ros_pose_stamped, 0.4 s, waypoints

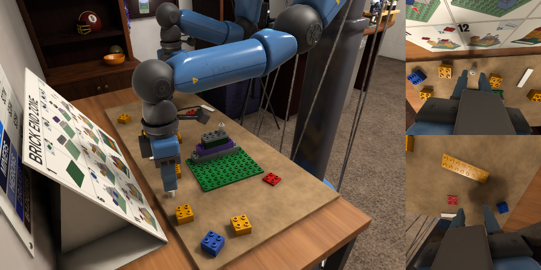R 428 -196 102, 0 1 -100, 43 -90 -1, 43. L 634 189 60, 0 0 -100, -26 -97 0, 28. Base. Camera 776 605 446, -41 -74 -54, -86 51 -4
right_pose: {position: {x: 0.4284, y: -0.1963, z: 0.1024}, orientation: {x: -0.976, y: -0.219, z: -0.001, w: 0.005}}
right_gripper: {position: 0.0435}
left_pose: {position: {x: 0.6338, y: 0.1892, z: 0.0601}, orientation: {x: -0.992, y: 0.129, z: 0.001, w: 0.002}}
left_gripper: {position: 0.0278}
base: {forward: 0.0000, left: 0.0000, turn_left: 0.000}

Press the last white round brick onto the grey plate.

right_pose: {position: {x: 0.4232, y: -0.2975, z: 0.0616}, orientation: {x: -0.951, y: -0.309, z: 0.000, w: 0.001}}
left_pose: {position: {x: 0.6338, y: 0.1891, z: 0.0600}, orientation: {x: -0.992, y: 0.129, z: 0.001, w: 0.002}}
left_gripper: {position: 0.0273}
base: {forward: 0.0001, left: 0.0000, turn_left: 0.000}
